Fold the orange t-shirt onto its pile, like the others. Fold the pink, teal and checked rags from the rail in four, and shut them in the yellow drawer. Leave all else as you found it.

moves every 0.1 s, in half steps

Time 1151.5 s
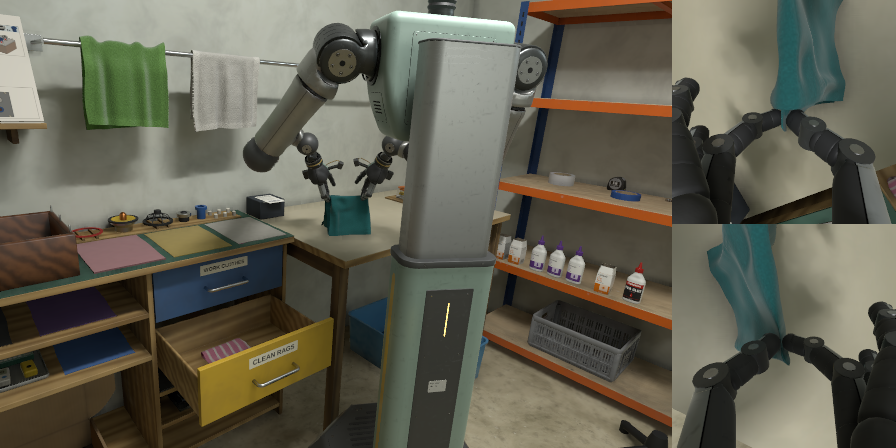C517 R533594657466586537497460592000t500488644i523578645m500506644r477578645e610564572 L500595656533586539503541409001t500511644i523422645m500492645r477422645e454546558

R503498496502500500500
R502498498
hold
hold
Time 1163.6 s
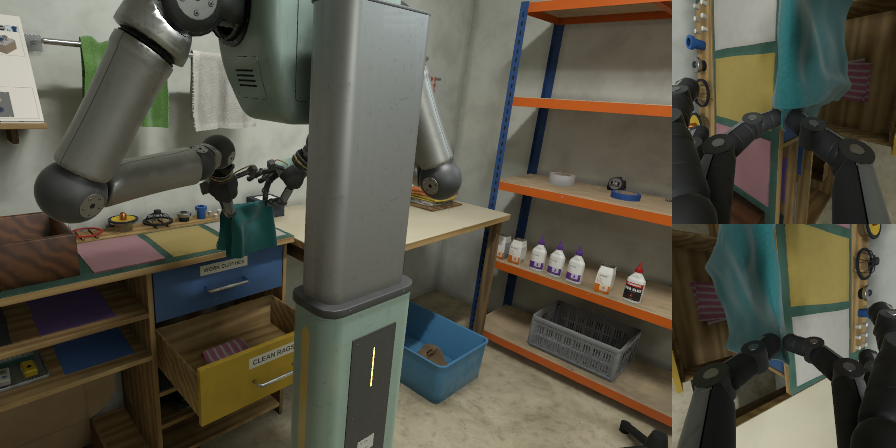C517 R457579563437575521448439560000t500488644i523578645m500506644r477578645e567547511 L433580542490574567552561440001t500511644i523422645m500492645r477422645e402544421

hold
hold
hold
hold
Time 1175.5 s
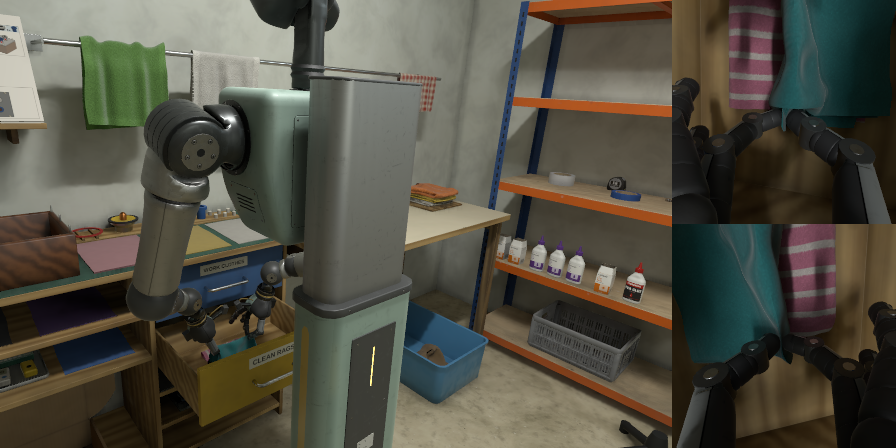C517 R441699579468595500435478573000t500488644i523578645m500506644r477578645e530607541 L417699558516589542565522427001t500511644i523422645m500492645r477422645e416605456

R488514511503500503500 L488512511
R488514511504500504500 L488514511503500503500
R489514512 L491514510503500503500
R491514510503500503500 L491512510503500503500
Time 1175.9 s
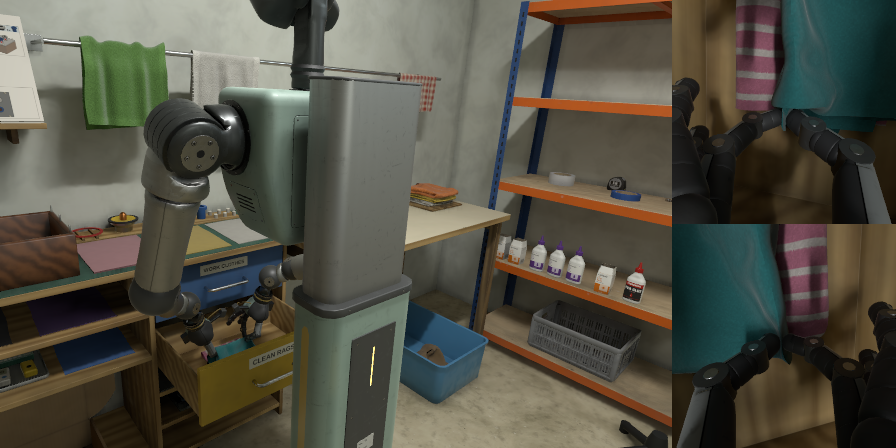C517 R439703582466594503435475572000t500488644i523578645m500506644r477578645e527606543 L415702560515589544564525428001t500511644i523422645m500492645r477422645e416604460

R489514509503500503500 L489512512503498503500
R489514509503500503500 L491512510504500504500
R491514510503500503500 L491512510
R491512510503500503500 L492510509503500503500
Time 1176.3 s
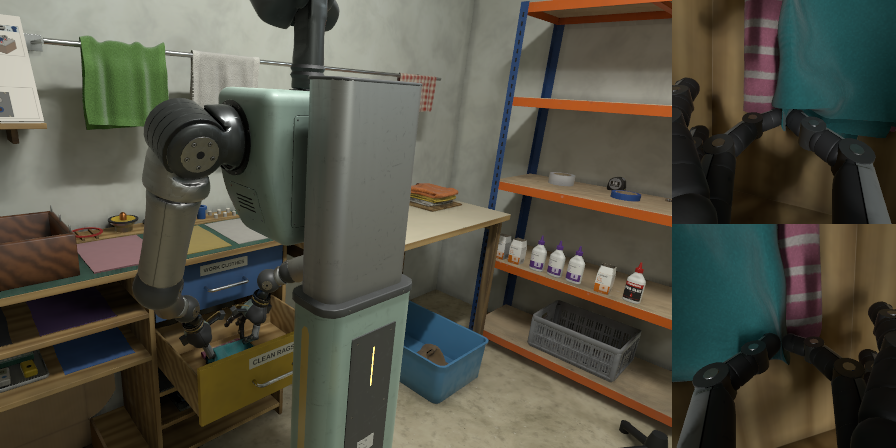C517 R437707584465593504436472571000t500488644i523577645m500506644r477578645e523606545 L412705563513588546564528428001t500511644i523422645m500492645r477422645e416603464

R492508506503500503500 L492508506
R496506502 L495506503
R499502501 L497500503501500501500
hold
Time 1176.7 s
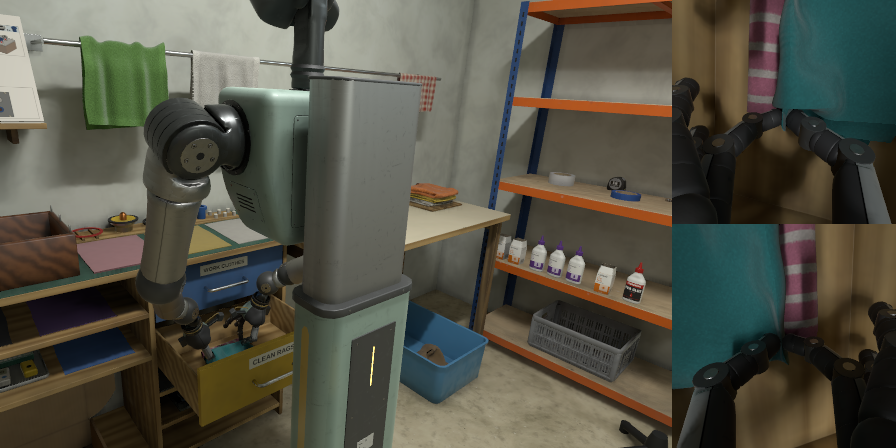C517 R435708585464593506436471571000t500488644i523577645m500506644r477578645e521605545 L411707564512588547564529429001t500511644i523422645m500492645r477422645e416602467

L501498499
hold
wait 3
R500498500503500503500 L500498500501500501500
R500498500504500504500 L500500500504500504500
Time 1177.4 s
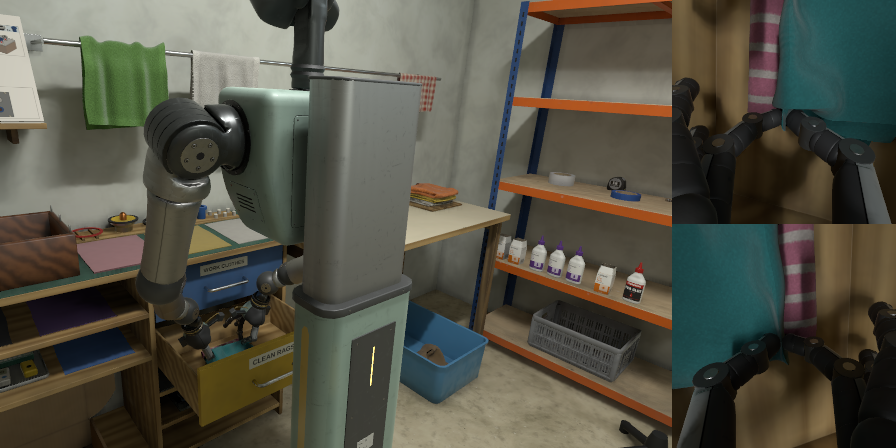C517 R435708586463593506436470571000t500488644i523578645m500506644r477578645e521605545 L411707564511587547564530429001t500511644i523422645m500492645r477422645e416602467

R501500499506500505500 L499500499506500505500
R500500500507502507500 L499500499507500507500
R501500499509502508500 L499500501509500508500
R500500500510500506500 L500502500509500508500
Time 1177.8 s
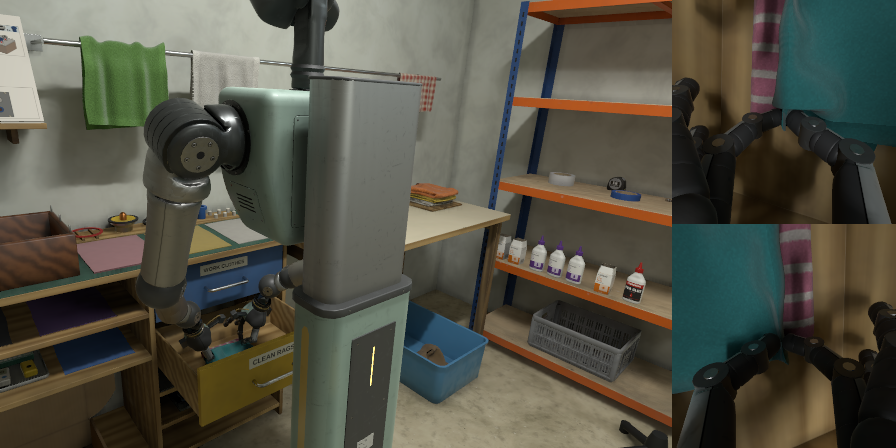C517 R435708586459590511438463570000t500488644i523578645m500506644r477578645e524606543 L411707565507585552562537431001t500511644i523422645m500492645r477422645e417603464

R500500500510500506500 L497502500509500508500
R500500500509500508500 L497502500509500508500
R500500500507500507500 L499502501507500507500
R499500501507500507500 L500502500506500505500
